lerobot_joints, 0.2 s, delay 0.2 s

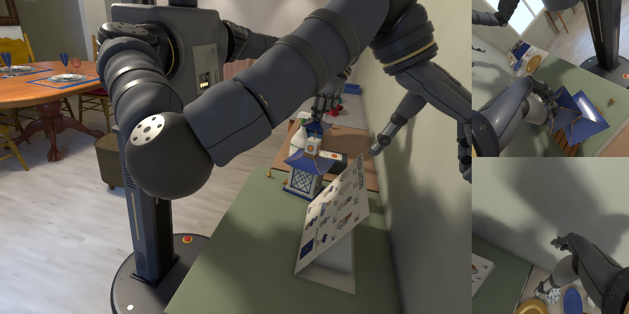R joints 75 43 -47 102 55 -98 42, 592 -228 436, 0 0 -100, 100 0 0, 96, tips 15 -12 123, 21 106 124, 4 106 125, -13 107 122, -28 104 102. L joints 60 75 -59 109 120 -83 -73, 396 294 303, 0 -2 -100, 24 97 -2, 10, tips 15 -35 123, 24 -62 125, 5 -60 125, -10 -43 56, -22 -42 51. Torso joints 668. Base. Camera 482 -662 607, -33 82 -47, 91 40 6
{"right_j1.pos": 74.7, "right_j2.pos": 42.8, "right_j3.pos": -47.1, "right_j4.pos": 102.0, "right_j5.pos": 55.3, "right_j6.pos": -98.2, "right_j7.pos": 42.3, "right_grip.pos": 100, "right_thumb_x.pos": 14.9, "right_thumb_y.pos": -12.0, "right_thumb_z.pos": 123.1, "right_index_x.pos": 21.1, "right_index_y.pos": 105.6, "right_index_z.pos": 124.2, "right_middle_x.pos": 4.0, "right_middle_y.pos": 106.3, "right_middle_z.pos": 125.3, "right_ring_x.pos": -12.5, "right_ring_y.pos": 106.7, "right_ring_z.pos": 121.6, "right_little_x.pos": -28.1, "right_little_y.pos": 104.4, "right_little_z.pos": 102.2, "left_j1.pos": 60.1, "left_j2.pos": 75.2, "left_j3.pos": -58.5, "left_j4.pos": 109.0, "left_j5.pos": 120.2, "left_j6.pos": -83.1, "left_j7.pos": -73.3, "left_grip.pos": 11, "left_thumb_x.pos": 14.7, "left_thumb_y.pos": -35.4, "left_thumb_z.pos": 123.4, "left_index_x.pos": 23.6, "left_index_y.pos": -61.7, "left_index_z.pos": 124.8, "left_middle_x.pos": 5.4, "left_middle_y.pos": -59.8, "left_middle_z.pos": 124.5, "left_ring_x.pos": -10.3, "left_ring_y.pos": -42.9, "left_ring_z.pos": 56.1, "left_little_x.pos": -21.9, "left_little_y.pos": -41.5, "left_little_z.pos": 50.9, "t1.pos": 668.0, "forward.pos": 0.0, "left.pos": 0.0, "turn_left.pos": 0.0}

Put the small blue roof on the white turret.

{"right_j1.pos": 74.6, "right_j2.pos": 42.8, "right_j3.pos": -47.1, "right_j4.pos": 102.0, "right_j5.pos": 55.3, "right_j6.pos": -98.1, "right_j7.pos": 42.4, "right_grip.pos": 100, "right_thumb_x.pos": 14.9, "right_thumb_y.pos": -12.0, "right_thumb_z.pos": 123.1, "right_index_x.pos": 21.1, "right_index_y.pos": 105.6, "right_index_z.pos": 124.3, "right_middle_x.pos": 3.9, "right_middle_y.pos": 106.3, "right_middle_z.pos": 125.3, "right_ring_x.pos": -12.6, "right_ring_y.pos": 106.7, "right_ring_z.pos": 121.6, "right_little_x.pos": -28.1, "right_little_y.pos": 104.3, "right_little_z.pos": 102.2, "left_j1.pos": 59.0, "left_j2.pos": 74.6, "left_j3.pos": -59.0, "left_j4.pos": 107.7, "left_j5.pos": 120.4, "left_j6.pos": -83.5, "left_j7.pos": -76.4, "left_grip.pos": 0, "left_thumb_x.pos": 15.7, "left_thumb_y.pos": -50.4, "left_thumb_z.pos": 118.4, "left_index_x.pos": 21.6, "left_index_y.pos": -49.8, "left_index_z.pos": 120.8, "left_middle_x.pos": 6.5, "left_middle_y.pos": -52.7, "left_middle_z.pos": 122.5, "left_ring_x.pos": -10.6, "left_ring_y.pos": -42.4, "left_ring_z.pos": 55.8, "left_little_x.pos": -21.4, "left_little_y.pos": -41.5, "left_little_z.pos": 50.8, "t1.pos": 668.1, "forward.pos": 0.0, "left.pos": 0.0, "turn_left.pos": 0.0}
